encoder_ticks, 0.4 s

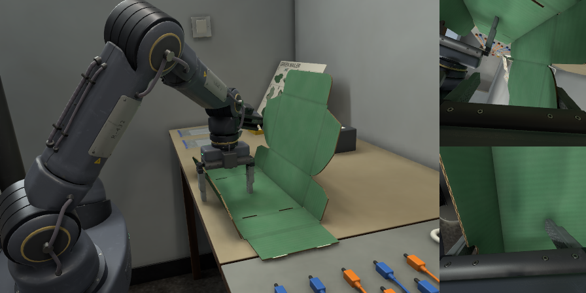R joints -18 40 18 95 -31 63 -39, 431 -10 817, -3 0 -100, 100 1 -3, 109. L joints 13 40 5 82 54 72 80, 558 99 921, 10 -95 -29, 93 19 -30, 110. Torso joints 369. Base. Camera 233 -767 1173, 23 93 -29, 96 -26 -8
1844,2505,2249,3129,1699,2766,1599,109,2193,2498,2103,2976,2657,2868,2960,110,369,0,0,2048

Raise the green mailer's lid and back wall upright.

1853,2520,2250,3120,1709,2776,1585,110,2207,2463,2124,3065,2602,2757,2642,110,369,0,0,2048
